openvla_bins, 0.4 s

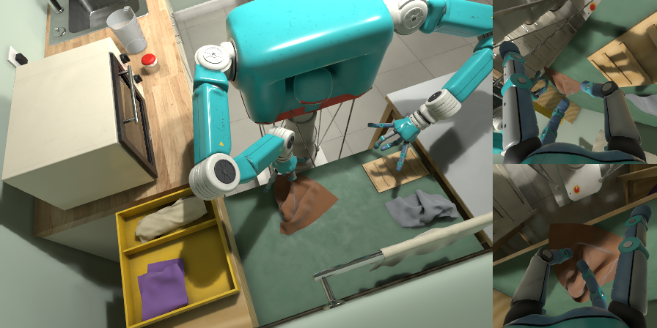R 146 42 1064, 20 56 81, 60 58 -55, 14, tips 0 -14 123, 92 0 112, 0 13 123, -96 0 108. L 454 -57 995, -57 54 62, 78 12 62, 28, tips 0 21 123, 91 0 113, 0 -21 123, -96 0 109. Base. Camera 1773, -14 -46 -88

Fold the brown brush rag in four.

125 132 111 103 167 160 28 128 128 128 128 128 128 128 128 128 128 128 128 128 128 128 128 128 128 58 128 128 128 128 128 128 128 128 128 128 128 128 128 128 128
